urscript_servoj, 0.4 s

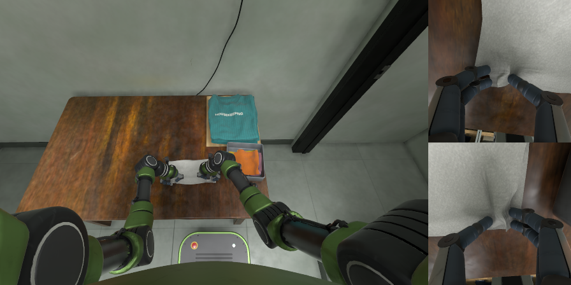R joints -26 10 59 43 -58 96, 451 26 16, 0 -1 -100, 0 -100 1, 26, tips 0 -20 142, 12 23 145, -12 25 144. L joints 11 0 72 41 -78 76, 434 217 16, 0 1 -100, 14 -99 -1, 25, tips 0 22 142, 12 -23 144, -12 -19 144. Torso joints 766. Base. Head 0 60. Camera 100 1 1005, 50 0 -87, 0 -100 0
servoj([-0.4462, 0.1770, 1.0336, 0.7452, -1.0125, 1.6757]) # right
rq_move(202) # right
set_thumb([0.000, -0.020, 0.142]) # right
set_index([0.012, 0.023, 0.145]) # right
set_middle([-0.012, 0.025, 0.144]) # right
servoj([0.1855, -0.0059, 1.2595, 0.7111, -1.3571, 1.3253]) # left
rq_move(204) # left
set_thumb([0.000, 0.022, 0.142]) # left
set_index([0.012, -0.023, 0.144]) # left
set_middle([-0.012, -0.019, 0.144]) # left
set_torso([0.766])
set_base([0.000, 0.000, 0.0000])
set_head([-0.0007, 1.0493])

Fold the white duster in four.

servoj([-0.4338, 0.1706, 1.0435, 0.7447, -1.0223, 1.6679]) # right
rq_move(204) # right
set_thumb([0.000, -0.020, 0.144]) # right
set_index([0.012, 0.020, 0.145]) # right
set_middle([-0.012, 0.022, 0.145]) # right
servoj([0.2000, -0.0045, 1.2590, 0.7075, -1.3664, 1.3153]) # left
set_thumb([0.000, 0.023, 0.144]) # left
set_index([0.012, -0.021, 0.145]) # left
set_middle([-0.012, -0.017, 0.145]) # left
set_base([0.000, 0.000, 0.0001])
set_head([0.0020, 1.0492])
